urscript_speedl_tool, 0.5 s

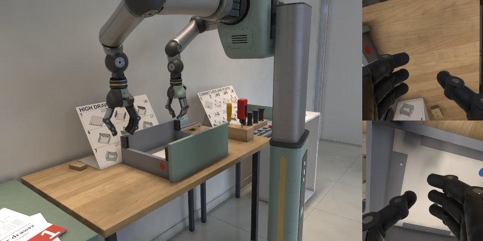R -32 332 1456, -1 100 0, 92 1 -39, 14, tips 0 -17 145, 23 15 146, 0 15 146, -23 15 146. L -215 281 1024, -1 100 0, -86 0 -51, 36, tips 0 28 145, 23 -26 146, 0 -26 146, -23 -26 146. Base. Camera 521, -1 24 97, 100 4 0

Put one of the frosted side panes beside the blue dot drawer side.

speedl(in_tool([0.240, -0.119, 0.049, -0.06, -0.01, 0.24]), a=5) # right
rq_move(226) # right
set_thumb([0.000, 0.000, 0.000]) # right
set_index([0.000, 0.000, 0.000]) # right
set_middle([0.000, 0.000, 0.000]) # right
set_ring([0.000, 0.000, 0.000]) # right
speedl(in_tool([0.002, 0.001, 0.000, 0.00, 0.00, 0.00]), a=5) # left
rq_move(181) # left
set_thumb([0.000, 0.000, 0.000]) # left
set_index([0.000, 0.000, 0.000]) # left
set_middle([0.000, 0.000, 0.000]) # left
set_ring([0.000, 0.000, 0.000]) # left
set_base([0.000, 0.000, 0.000])
